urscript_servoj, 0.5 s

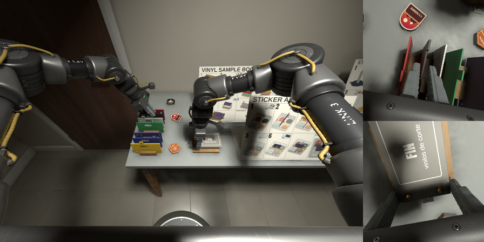R joints 95 8 -117 96 -63 3 -93, 495 -77 42, -1 0 -100, -100 0 1, 84. L joints 99 24 -122 79 -41 26 63, 618 150 98, 0 -42 -91, -100 0 0, 14. Torso joints 775. Base. Head 0 50. Camera 127 0 616, 64 0 -77, 0 -100 0
servoj([1.6620, 0.1319, -2.0412, 1.6742, -1.1073, 0.0492, -1.6147]) # right
rq_move(59) # right
servoj([1.7265, 0.4258, -2.1262, 1.3727, -0.7190, 0.4612, 1.1001]) # left
rq_move(223) # left
set_torso([0.775])
set_base([0.000, 0.000, 0.0000])
set_head([0.0017, 0.8723])

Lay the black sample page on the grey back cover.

servoj([1.6370, 0.1263, -2.0536, 1.6550, -1.0942, 0.0313, -1.6270]) # right
rq_move(82) # right
servoj([1.7063, 0.4214, -2.1284, 1.3576, -0.7104, 0.4554, 1.0900]) # left
rq_move(255) # left
set_base([0.000, 0.000, 0.0004])
